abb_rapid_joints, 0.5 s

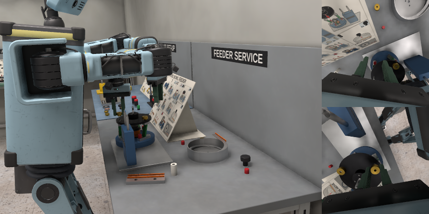R joints 97 -5 -95 112 -93 86 -139, 220 94 168, 0 1 -100, -97 24 0, 25. L joints 106 33 -99 109 95 -83 -141, 403 117 202, 0 0 -100, -60 -80 0, 41. Torso joints 515. Base. Camera 101 -1165 494, 23 94 -24, 97 -25 -6
T_ROB_R: MoveAbsJ [96.6,-5.0,-94.5,112.2,-92.9,86.1,-138.6], vmax, fine, tool0;
T_ROB_R: g_MoveTo 25.0;
T_ROB_L: MoveAbsJ [106.0,32.6,-99.2,109.5,94.9,-83.1,-140.7], vmax, fine, tool0;
T_ROB_L: g_MoveTo 40.6;
Set_torso [515.3];
Set_base [0.0,0.0,0.0];

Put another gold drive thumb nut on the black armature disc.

T_ROB_R: MoveAbsJ [95.5,-5.1,-96.1,111.9,-94.6,85.1,-138.7], vmax, fine, tool0;
T_ROB_R: g_MoveTo 1.2;
